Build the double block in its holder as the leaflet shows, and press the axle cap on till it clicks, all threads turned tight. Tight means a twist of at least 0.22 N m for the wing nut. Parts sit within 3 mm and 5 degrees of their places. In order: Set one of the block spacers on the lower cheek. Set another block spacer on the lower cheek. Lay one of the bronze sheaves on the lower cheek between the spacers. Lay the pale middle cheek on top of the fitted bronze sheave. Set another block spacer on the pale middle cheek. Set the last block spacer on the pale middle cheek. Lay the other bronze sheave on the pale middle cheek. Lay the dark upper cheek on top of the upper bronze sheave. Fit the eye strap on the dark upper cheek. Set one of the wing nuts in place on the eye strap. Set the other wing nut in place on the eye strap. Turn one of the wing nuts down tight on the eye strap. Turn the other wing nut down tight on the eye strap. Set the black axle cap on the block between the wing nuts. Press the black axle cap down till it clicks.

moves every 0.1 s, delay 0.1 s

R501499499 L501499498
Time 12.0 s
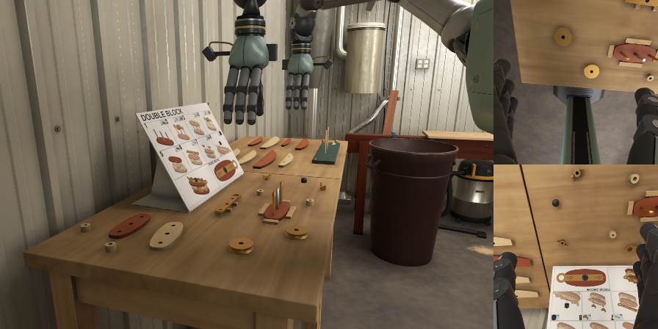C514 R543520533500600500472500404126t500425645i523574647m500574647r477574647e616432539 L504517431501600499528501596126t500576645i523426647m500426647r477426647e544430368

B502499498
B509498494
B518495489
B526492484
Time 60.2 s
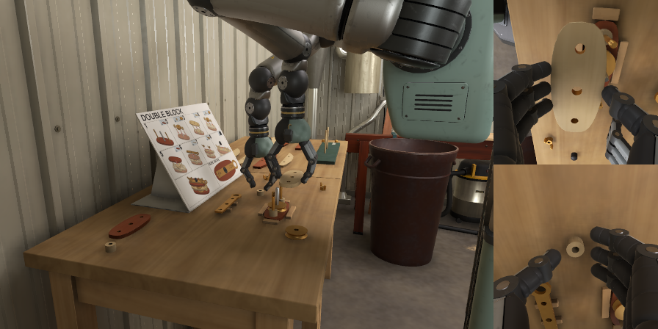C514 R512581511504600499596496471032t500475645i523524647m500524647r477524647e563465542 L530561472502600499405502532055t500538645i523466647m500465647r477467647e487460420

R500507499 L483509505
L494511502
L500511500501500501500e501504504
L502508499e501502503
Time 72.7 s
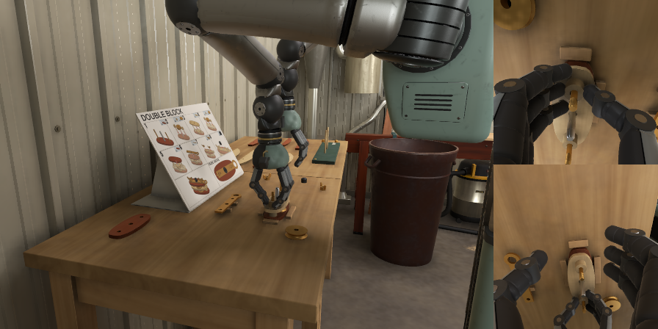C514 R530559505503600499595496469062t500460645i523539647m500539647r477539647e576451549 L517576464505600498405506532017t500517645i523487646m500482647r477487645e481469410

Lt500501500i500499500m500499500r500499500
R502499498 L501497499t500501500
R505501489 L501488499t500502500i500498500m500499500r500498500e502490500
R507503478 L501478499i500498500m500499500r500498500
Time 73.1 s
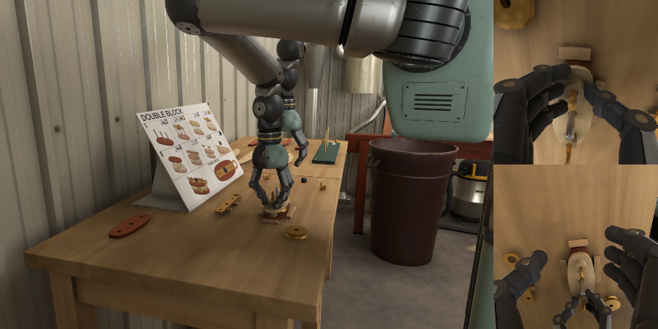C514 R530559503503600499595496469062t500460645i523539647m500539647r477539647e575451549 L517574464505600498405506532020t500518645i523486646m500480648r477486645e481467410

R511505464 L500468499t500505500i500494500m500495500r500495500
R515506452 L495462497t500508500i500490501m500493499r500491501
R515506445 L479470495t500511500i500488501m500491499r500488501
R513507442e468506468 L462484493t500512500i500487501m500490499r500487501
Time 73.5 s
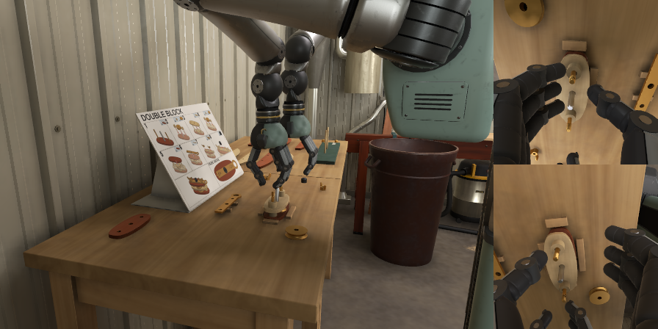C514 R536562484503600499595497469062t500460645i523539647m500539647r477539647e565453540 L513560463505600498405505532033t500525645i523477646m500474647r477477646e482458404

R506508440e465507459 L449498492500500501500t500513500i500487500m500489500r500487500
R497507440e466509455 L444507491t500513500i500487500m500489500r500487500
R490507441e468513450 L442511490t500513500i500488500m500489500r500487500
R487509444e473513451 L443511490501499501500t500509500
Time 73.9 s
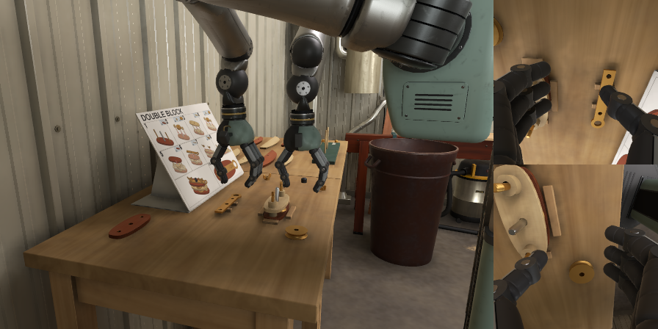C514 R535565458503600499595497469062t500460645i523539647m500539647r477539647e550457520 L489562460505600498405505532060t500539645i523462647m500461647r477462647e480459394

R487516450 L443510491r500495500
R489523459 L444510491i500498500
R494524477 L445510492500500502500e499506505
R498521492 L445510493500499502500e500505510
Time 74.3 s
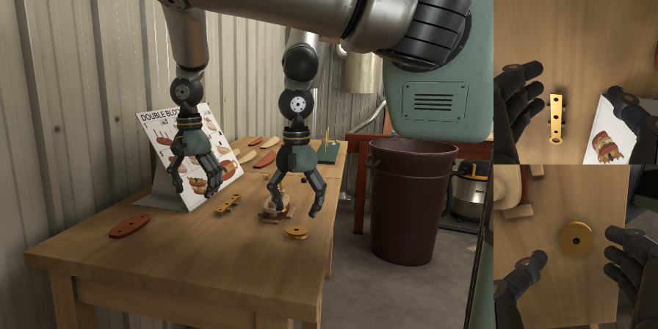C514 R530575440504600499595496469062t500460645i523539647m500539647r477539647e542465503 L463567455504600499405504531069t500544645i523458647m500457647r477457647e479462392

R501512499 L444509493e499512512
L444510492e498521514
L447511490e499523519
R501499500 L454512492500499502500e500523521
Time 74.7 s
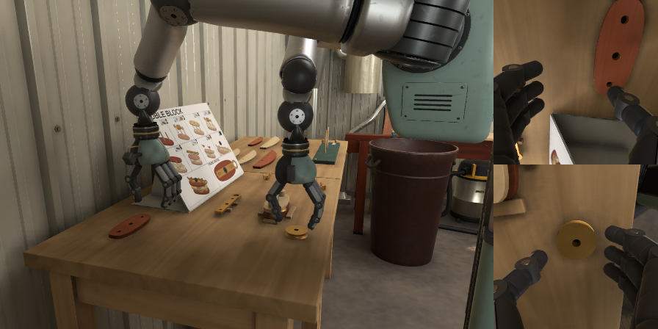C514 R530578439503600499595497469062t500460645i523539647m500539647r477539647e542467502 L439572452504600499405504531069t500544645i523458647m500457647r477457647e478469398

L468513495e500524519
L482513497e502521517
L494507499
hold
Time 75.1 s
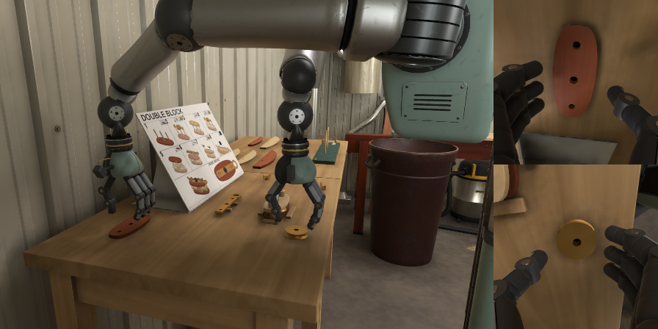C514 R530578439503600499595497469062t500460645i523539647m500539647r477539647e542467502 L428577451503600499405503530069t500544645i523458647m500457647r477457647e479476404

hold
hold
hold
hold
hold
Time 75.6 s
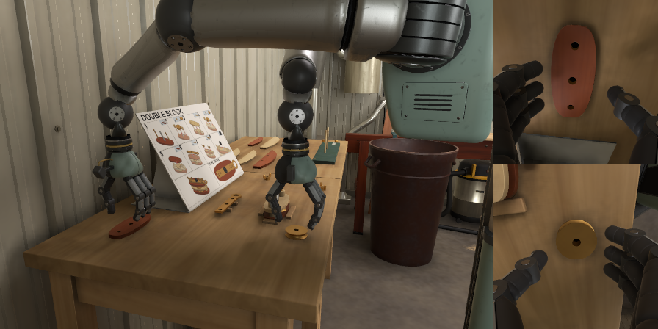C514 R530578439503600499595497469062t500460645i523539647m500539647r477539647e542467502 L428577451502600499405502530069t500544645i523458647m500457647r477457647e479476404

R501500501 L503499501
hold
hold
hold
R503505501
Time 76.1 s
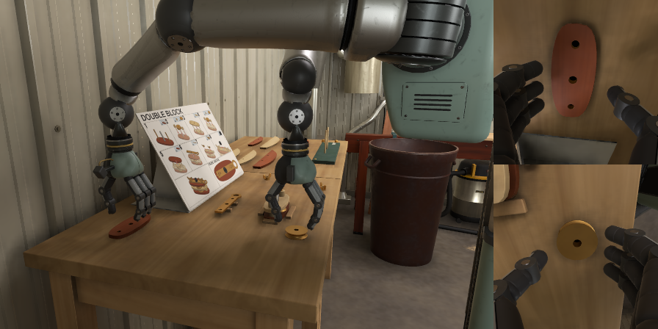C514 R530578439503600499595497469062t500460645i523539647m500539647r477539647e542467502 L429577451502600499405502530069t500544645i523458647m500457647r477457647e479476404

R504512502
R503514501
R502513501
R501508500
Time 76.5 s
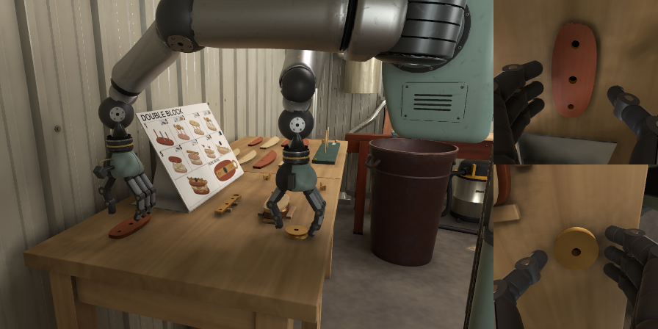C514 R530583440503600499595497469062t500460645i523539647m500539647r477539647e541470502 L429577451502600499405502530069t500544645i523458647m500457647r477457647e479476404

R501502500
hold
hold
Rt500504500i500496500m500496500r500496500
R501500501t500507500i500493500m500493500r500493500
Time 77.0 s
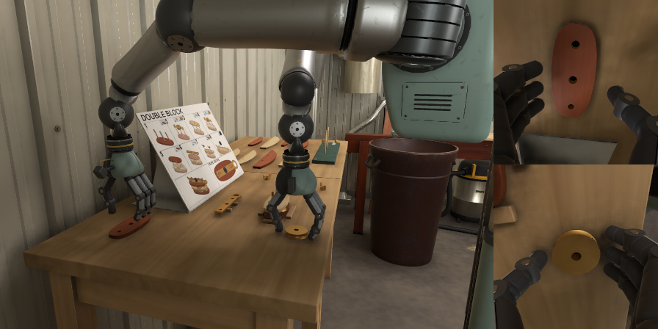C514 R530585440503600499595497469061t500460645i523538647m500538647r477538647e541472502 L429577451502600499405502530069t500544645i523458647m500457647r477457647e479476404

Rt500510500i500490500m500490500r500490500
R502500500t500512500i500489500m500489500r500489500
Rt500509500i500493500m500499500r500493500
Rt500503499i500500499m500498499r500500499
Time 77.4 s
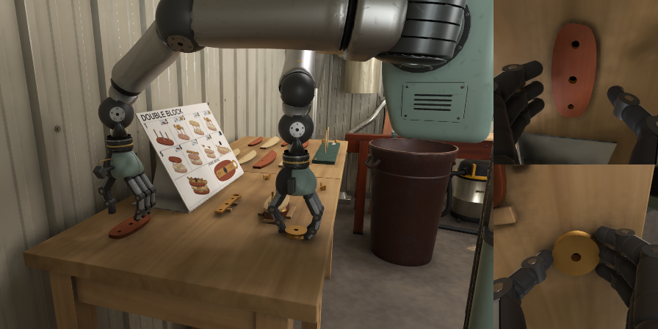C514 R530585440503600499595497469047t500468646i523527647m500533648r477527647e541472502 L429577451502600499405502530069t500544645i523458647m500457647r477457647e479476404

Rt500507498i500500499m500494498r500500499
Rt500510497i500499499m500490498r500498499
hold
Rt500512497i500495499m500487498r500495499
Rt500512497
Rm500486497
R501498500
